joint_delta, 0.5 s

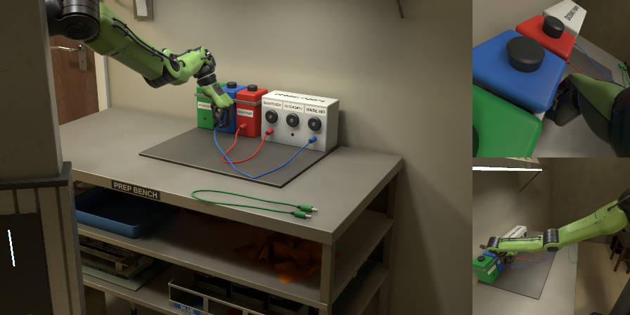R joints 43 34 41 -92 110, 516 -559 57, 23 9 -97, -66 -71 -23, 7, tips 13 38 123, 21 62 125, 6 58 125, -10 41 58. Torso joints 736. Base. Camera -1408 -278 654, 92 -16 -35, -17 -98 0

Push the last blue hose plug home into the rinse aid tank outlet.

R510501496508501493t509543473i498473488m499475486r500503498 B500500500
